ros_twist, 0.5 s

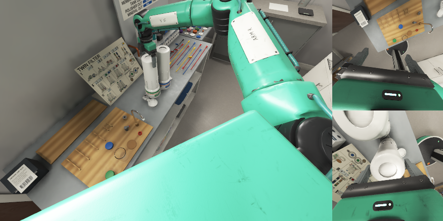R 754 -221 285, 1 -1 -100, -98 -20 -1, 98. L 404 299 549, 0 0 -100, 0 -100 0, 110. Base. Head -25 57. Camera 120 -30 749, 49 -24 -84, -43 -90 0

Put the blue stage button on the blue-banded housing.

right_twist: {linear: {x: -0.069, y: 0.096, z: 0.048}, angular: {x: -0.04, y: 0.00, z: 0.60}}
right_gripper: {position: 0.098}
left_twist: {linear: {x: -0.001, y: -0.001, z: 0.000}, angular: {x: 0.00, y: 0.00, z: 0.00}}
left_gripper: {position: 0.110}
cmd_vel: {linear: {x: 0.000, y: 0.000}, angular: {z: 0.000}}
head: {pan: 0.00, tilt: 0.00}
